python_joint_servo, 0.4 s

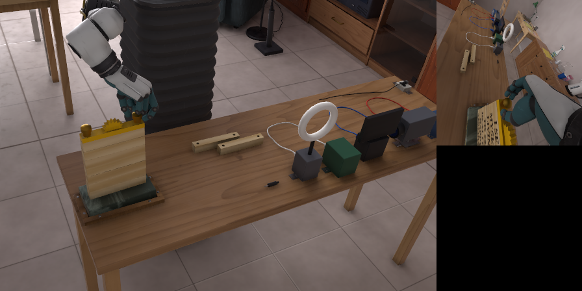R joints 46 23 70 52 -99 -57, 577 -326 269, 0 0 -100, 51 86 0, 29, tips 15 25 124, 24 69 125, 7 69 125, -10 40 66, -21 39 59. Torso joints 445. Base. Camera 1500 -618 968, -67 39 -63, 44 89 8
arm.servo_j([0.799, 0.409, 1.221, 0.912, -1.733, -1.001])
arm.gripper.move(0.029)
arm.move_thumb(0.015, 0.025, 0.124)
arm.move_index(0.024, 0.069, 0.125)
arm.move_middle(0.007, 0.069, 0.125)
arm.move_ring(-0.010, 0.040, 0.066)
arm.move_little(-0.021, 0.039, 0.059)
torso.move(0.445)
base.move(0.000, 0.000, 0.000)

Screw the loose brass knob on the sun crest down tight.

arm.servo_j([1.002, 0.367, 0.871, 0.885, -1.881, -1.439])
arm.move_thumb(0.015, 0.024, 0.124)
arm.move_little(-0.021, 0.038, 0.058)
